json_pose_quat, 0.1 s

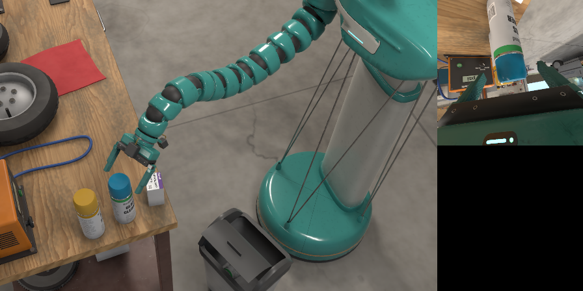R 901 157 1071, 65 40 -65, -52 85 0, 110. Camera 1001 1007 2428, -24 -52 -82, -93 36 4
{"arm": {"position": [0.901, 0.157, 1.071], "rotation": [0.401, -0.245, 0.875, 0.115], "gripper": 0.110}}

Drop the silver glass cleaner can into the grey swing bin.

{"arm": {"position": [0.917, 0.166, 1.054], "rotation": [0.405, -0.244, 0.874, 0.114]}}
